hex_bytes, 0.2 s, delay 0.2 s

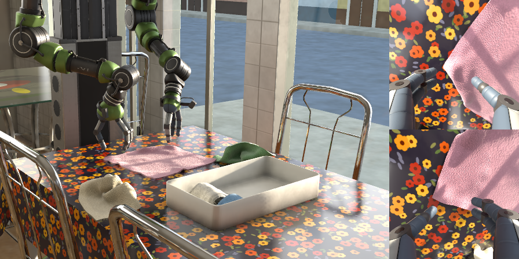R -257 550 1813, 11 99 -3, 95 -11 -29, 64, tips 0 -41 146, 12 40 147, -12 40 147. L -71 550 1948, 1 100 0, -24 0 -97, 64, tips 0 42 146, 12 -40 147, -12 -40 147. Base. Camera 1391, 0 26 97, 100 -2 0

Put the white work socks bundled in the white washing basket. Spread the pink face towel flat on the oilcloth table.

7D18427B57827EC8957DA80080080080080080080080080083080B7AC8278038E07CA800800800800800800800800800800800800
